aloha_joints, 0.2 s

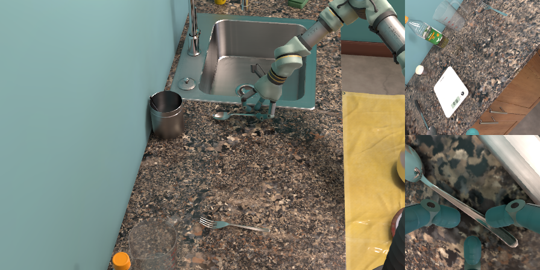R joints 49 114 -89 101 -100 32 16, 241 -707 931, 36 -22 -91, -78 47 -42, 28, tips 0 -22 133, 19 11 133, -19 11 133. L joints 75 42 -29 142 -124 98 -99, 394 71 1252, 46 -74 -50, -89 -40 -23, 142, tips 0 82 147, 71 -41 147, -71 -41 147. Torso joints 396. Camera 1139 314 2196, -39 -58 -71, -81 59 -3
[1.301, 0.741, -0.507, 2.484, -2.164, 1.708, -1.726, 1.00, 0.000, 0.082, 0.147, 0.071, -0.041, 0.147, -0.071, -0.041, 0.147, 0.853, 1.996, -1.547, 1.766, -1.738, 0.558, 0.279, 0.20, 0.000, -0.022, 0.133, 0.019, 0.011, 0.133, -0.019, 0.011, 0.133, 0.396]

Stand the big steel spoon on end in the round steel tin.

[1.301, 0.741, -0.507, 2.484, -2.164, 1.708, -1.726, 1.00, 0.000, 0.082, 0.147, 0.071, -0.041, 0.147, -0.071, -0.041, 0.147, 0.856, 1.985, -1.567, 1.757, -1.733, 0.538, 0.273, 0.20, 0.000, -0.022, 0.133, 0.020, 0.012, 0.133, -0.019, 0.011, 0.133, 0.396]
